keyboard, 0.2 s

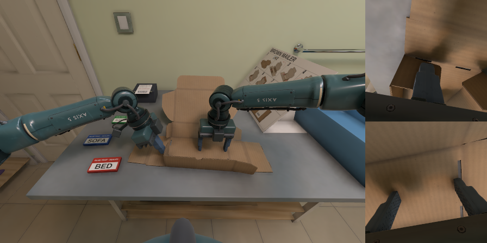R 113 401 362, 0 100 1, 100 0 -3, 84. L -70 375 329, 41 91 -4, 9 0 100, 0. Base. Head 0 38. Camera 416, 0 61 79, 100 0 0

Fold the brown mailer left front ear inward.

L> d24 f2 s4
